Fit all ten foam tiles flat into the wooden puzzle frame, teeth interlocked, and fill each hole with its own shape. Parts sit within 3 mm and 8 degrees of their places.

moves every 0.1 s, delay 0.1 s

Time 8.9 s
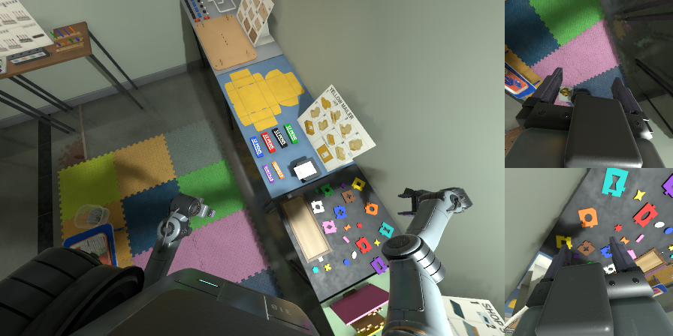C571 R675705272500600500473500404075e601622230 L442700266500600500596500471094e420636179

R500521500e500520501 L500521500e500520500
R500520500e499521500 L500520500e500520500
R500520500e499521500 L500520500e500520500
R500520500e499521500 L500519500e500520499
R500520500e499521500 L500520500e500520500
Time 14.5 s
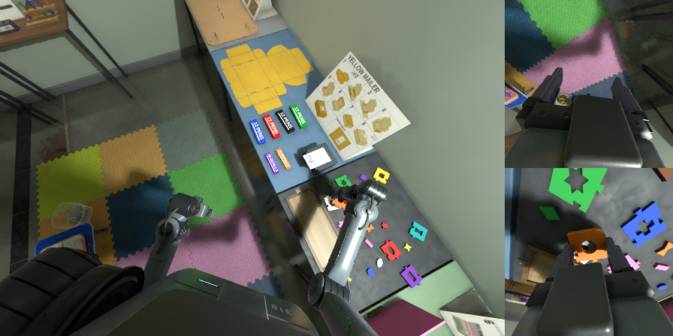C572 R602702274500600500592500461062e557652195 L444699261500600500596500471094e423636174

R448501504500471500500
R456501503500471501500
R465502503500472501500
R476504503500476500500
R484505502500481500500
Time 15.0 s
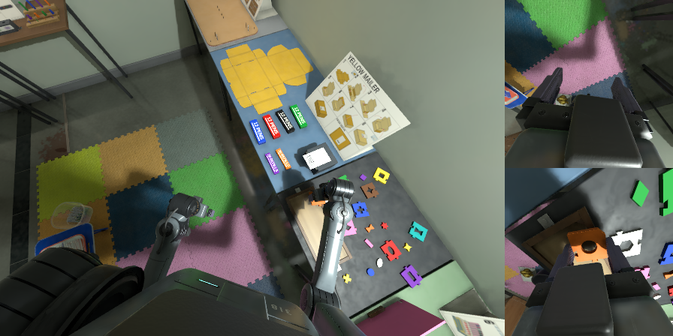C572 R576702276500600500599500516062e551653189 L444699261500600500596500471094e423636174

R491506500500487501500
R495506500500491501500
R498504500
hold
hold
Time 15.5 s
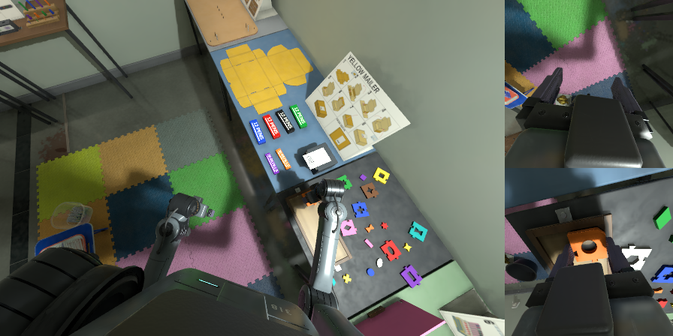C572 R571705276500600500592500539062e550653189 L444699261500600500596500471094e423636174

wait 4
R500501499
R499502498
hold
R500501500
R500502500
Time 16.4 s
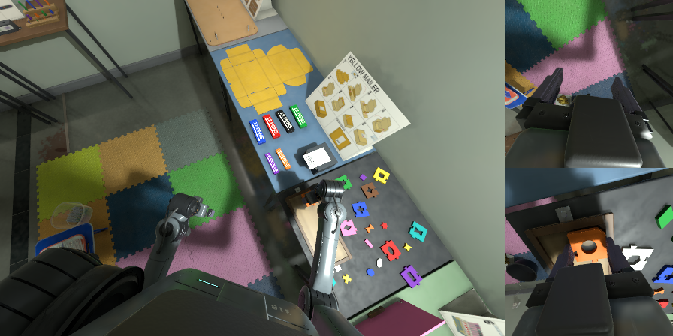C572 R571706276500600500592500539062e550653188 L444699261500600500596500471094e423636174

R500502500
R500502500
R500502500
hold
R500501500
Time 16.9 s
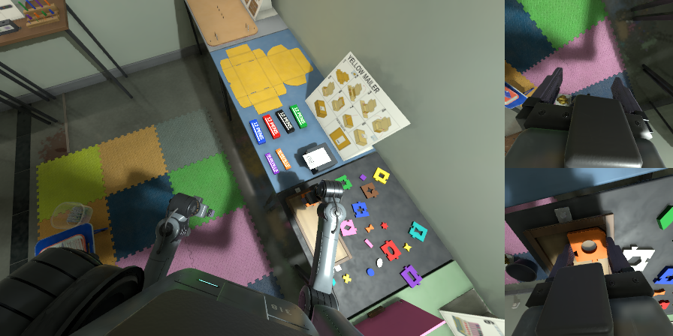C572 R571707276500600500592500539062e550653188 L445699261500600500596500471094e423636174

hold
hold
R501501501
R502503501500500500515
R501502501500500500505
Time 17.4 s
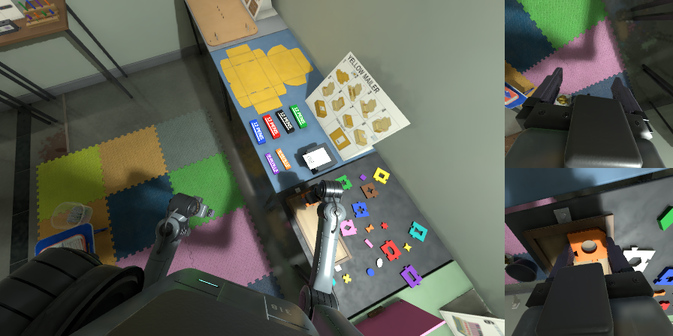C572 R571707276500600500592500539062e550653188 L444699261500600500596500471094e423636174

hold
hold
hold
hold
hold
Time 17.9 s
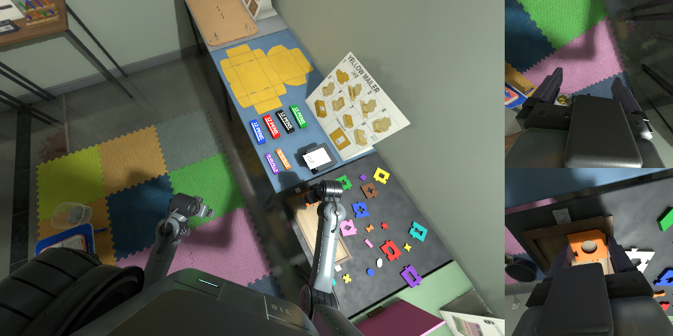C572 R571708276500600500592500539067e550653189 L444699261500600500596500471094e423636174

hold
R500495500500500500508
R501489499
R506487498500501500500
R514488496500503500500
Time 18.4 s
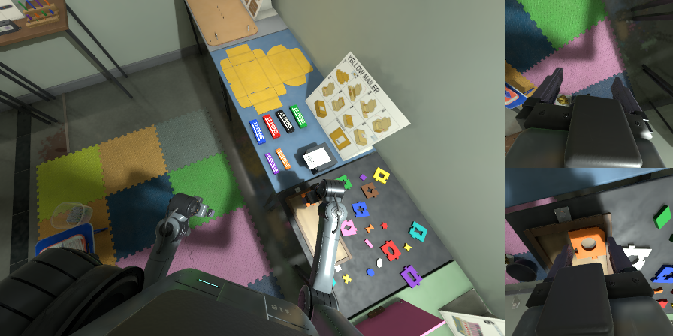C572 R572704276500600500592500538072e549653189 L444699261500600500596500471094e423636174

R525493493500506500500
R534498489500508500500
R542500487500509499500
R547500485500510499500
R549500485499511500500
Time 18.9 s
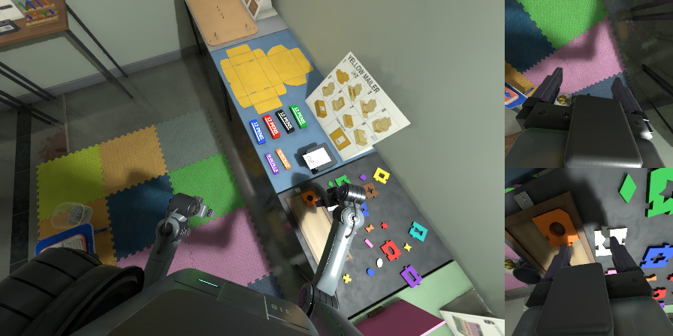C572 R590702271500600500597500526075e550653189 L444699261500600500596500471094e423636174

R549499485500511500500
R549499485500511499500
R549500484500511499500
R549500484500511500500
R548500485500511500500
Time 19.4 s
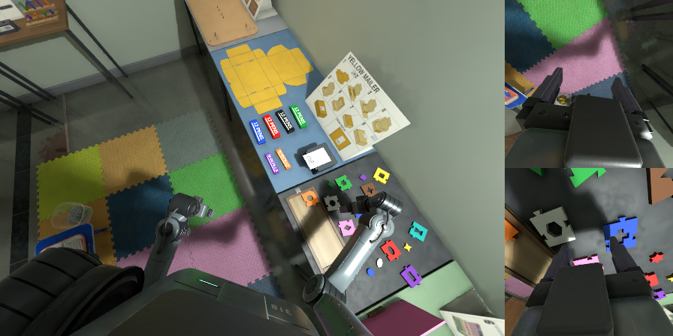C572 R617702262500600500600500504075e555653195 L445699261500600500596500471094e423636174

R549500485499511499500
R549499485499511499500
R550499485500511500500
R549500485500511500500
R549500485500512499500
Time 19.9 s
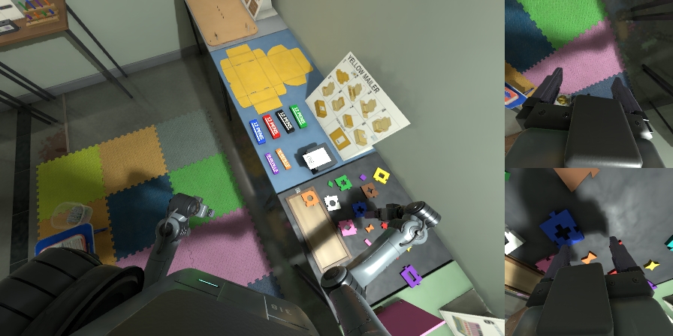C572 R644702254499600500599501483075e569650201 L444699261500600500596500471094e423636174

R549499484500512499500
R549499484500511499500
R549500485500511499500
R549500485500511500500
R547499485500511500500
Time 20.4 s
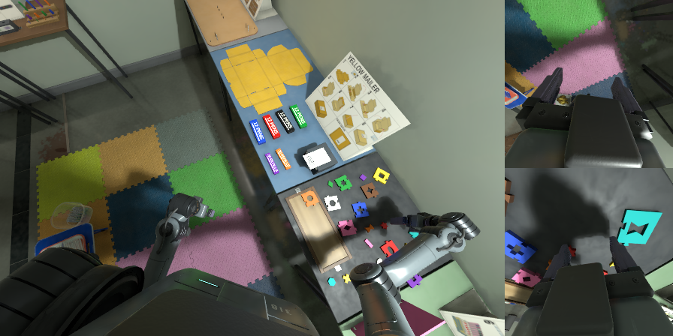C572 R674702244499600500591501460075e593640206 L444699261500600500596500471094e423636174

R541499487500511499500
R532501490500510499500
R522503493500509499500
R515504496500507499500
R509505498500505500500
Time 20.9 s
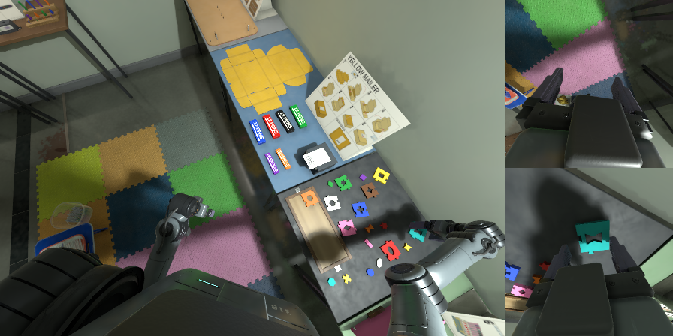C572 R690703239500600500583500445075e606630208 L445699261500600500596500471094e423636174

R505504498500504500500
R502502499
hold
hold
hold
R500506501
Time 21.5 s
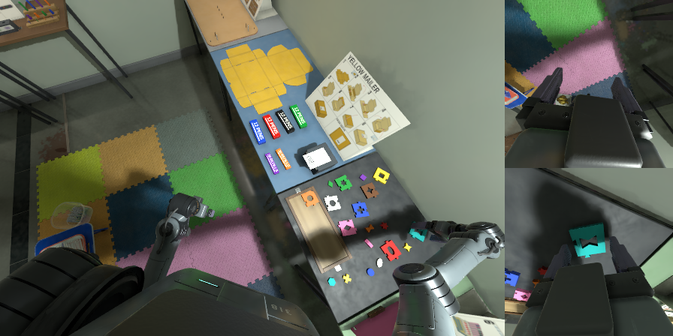C572 R692704238500600500581500441075e609627208 L444699261500600500596500471094e423636174

R500512501
R500511501
R500507500
hold
R500501500
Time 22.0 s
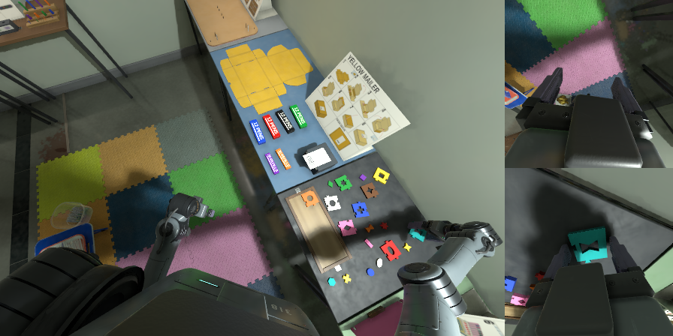C572 R692708239500600500581500441075e611625209 L445699261500600500596500471094e423636174

R500500500500500500480
R500500500
hold
hold
hold
hold
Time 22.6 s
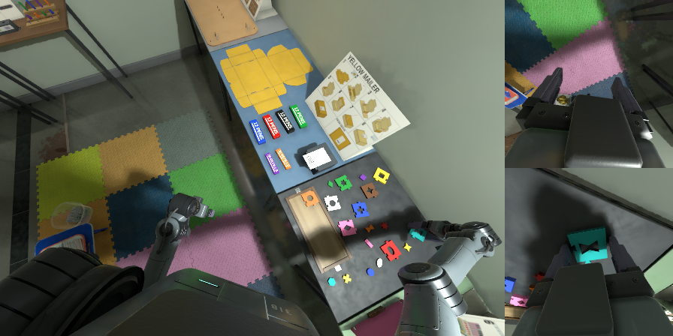C572 R692709239500600500581500441063e611625209 L444699261500600500596500471094e423636174

hold
hold
hold
R500500500500500500490
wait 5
R500492500
R499484500500499500500
R494484502500496500500
R486488504500493500500
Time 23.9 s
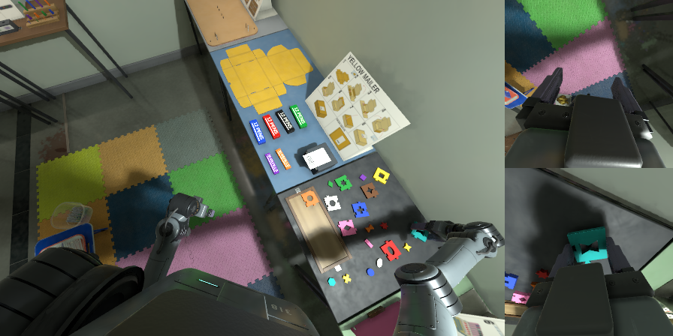C572 R692705239500600500581500441062e609627209 L445699261500600500596500471094e423636174

R475494506500487500500
R464499508500482500500
R455501510500478501500
R451501511500475501500
R450501512500474500500
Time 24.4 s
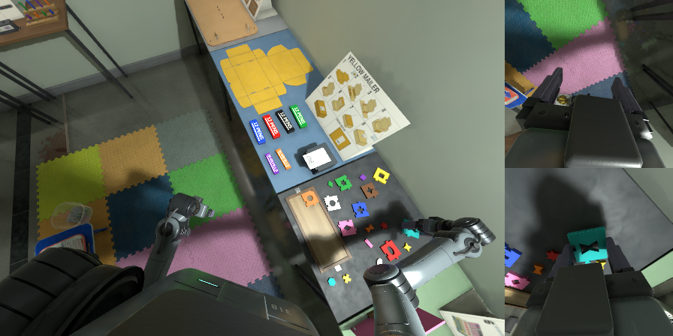C572 R676702242500600500594500466062e594640205 L444699261500600500596500471094e423636174

R449501512500474500500
R449501512499474501500
R449501512499474501500
R449500512500474501500
R449500512500474501500
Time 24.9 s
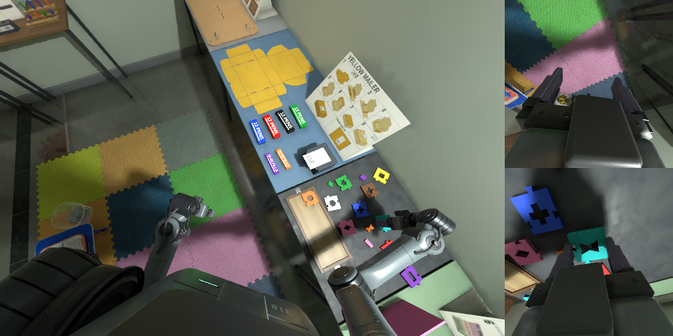C572 R648702249501600500599499515062e572649201 L445699261500600500596500471094e423636174

R449501513500474500500
R450501512500474500500
R449500512500474501500
R449500512500474501500
R450501512500474501500
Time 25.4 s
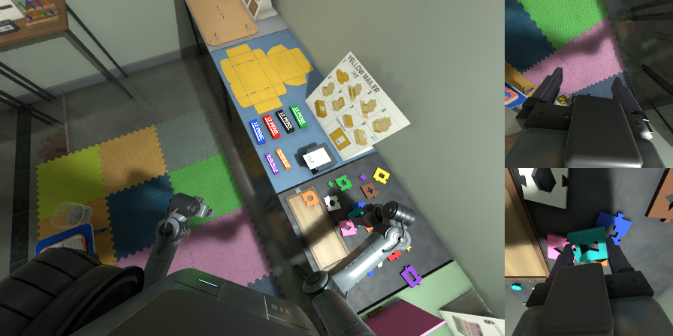C572 R617702256501600500576500565062e550652196 L445699261500600500596500471094e423636174

R450501512500475501500
R450500512500475501500
R450500512500474500500
R450500512500474500500
R450500511500474501500
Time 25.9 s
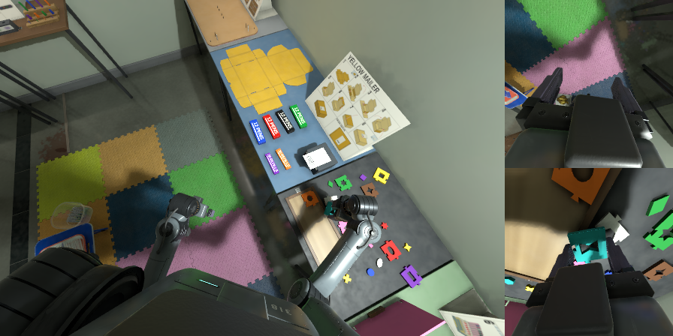C572 R589702263501600500535500594062e541652190 L444699261500600500596500471094e423636174

R450500512500475501500
R451501512500475501500
R458501510500474501500
R467501508500475501500
R477503506500479500500
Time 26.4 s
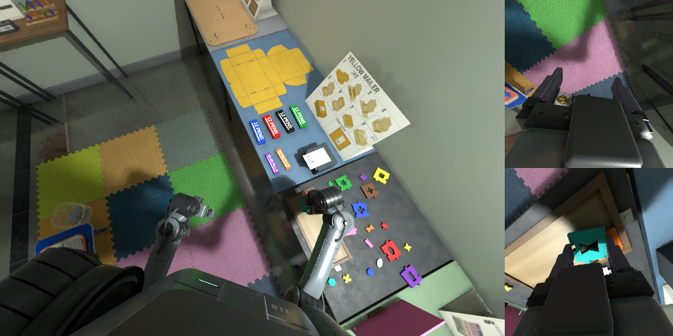C572 R565702268500600500491500600062e538652188 L444699261500600500596500471094e423636174

R484504504500483500500
R491505502500487500500
R495504501500492501500
R498503500
R499501500500499500500
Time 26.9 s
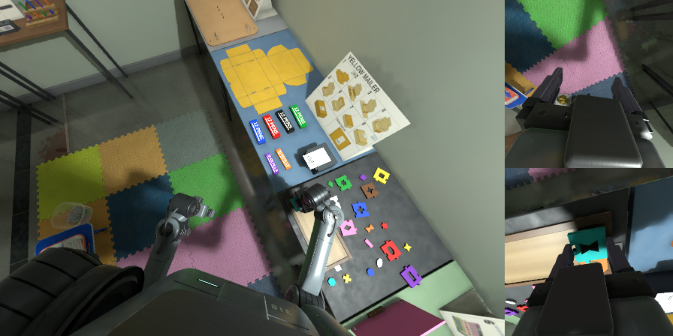C572 R557704270500600500462500592062e539652189 L445699261500600500596500471094e423636174

hold
hold
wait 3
R500501500
R500502500
R501503500
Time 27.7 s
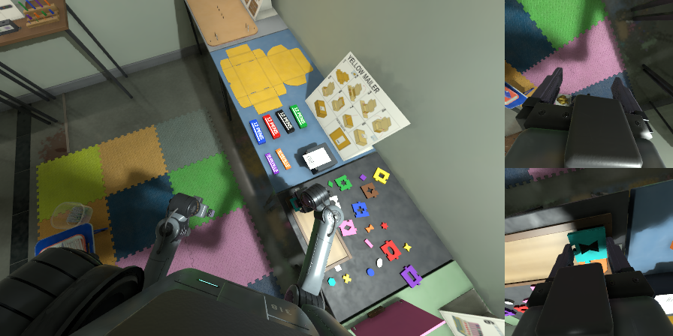C572 R557704270500600500461500592062e539652189 L444699261500600500596500471094e423636174

hold
R500502500
R500503500
R500502500
hold
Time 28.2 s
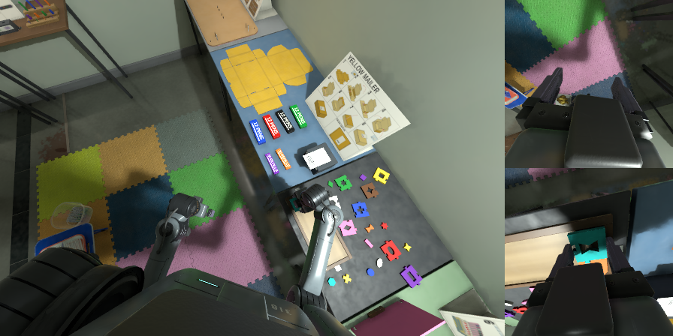C572 R557706270500600500461500592062e540652188 L444699261500600500596500471094e423636174

hold
R500504500
R500507500500500500514
R501504499500500500505
R500501500
